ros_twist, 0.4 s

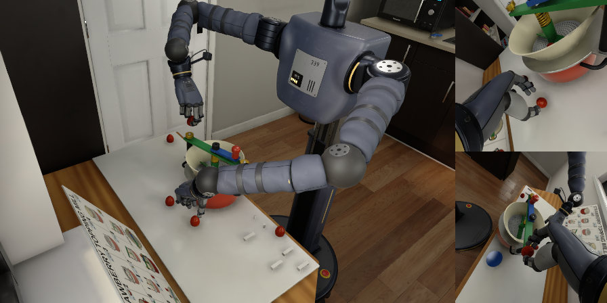R 410 -195 241, 0 -12 -99, 9 99 -12, 22, tips 15 27 124, 24 63 125, 6 65 125, -10 42 59, -22 41 54. L 533 22 74, -1 1 -100, 6 100 1, 32, tips 15 -23 125, 24 -70 126, 6 -70 126, -10 -40 66, -21 -40 59. Camera 925 634 827, -51 -63 -59, -80 59 6

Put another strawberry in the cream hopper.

right_twist: {linear: {x: 0.063, y: 0.196, z: 0.011}, angular: {x: -0.11, y: 0.00, z: 0.51}}
right_gripper: {position: 0.007}
right_thumb: {thumb_x: 0.000, thumb_y: 0.000, thumb_z: 0.000}
right_index: {index_x: 0.000, index_y: 0.000, index_z: 0.000}
right_middle: {middle_x: 0.000, middle_y: 0.000, middle_z: 0.000}
right_ring: {ring_x: 0.000, ring_y: 0.000, ring_z: 0.000}
right_little: {little_x: 0.000, little_y: 0.000, little_z: 0.000}
left_twist: {linear: {x: 0.000, y: 0.001, z: -0.027}, angular: {x: -0.02, y: -0.01, z: -0.04}}
left_gripper: {position: 0.032}
left_thumb: {thumb_x: 0.000, thumb_y: 0.000, thumb_z: 0.000}
left_index: {index_x: 0.000, index_y: 0.000, index_z: 0.000}
left_middle: {middle_x: 0.000, middle_y: 0.000, middle_z: 0.000}
left_ring: {ring_x: 0.000, ring_y: 0.000, ring_z: 0.000}
left_little: {little_x: 0.000, little_y: 0.000, little_z: 0.000}
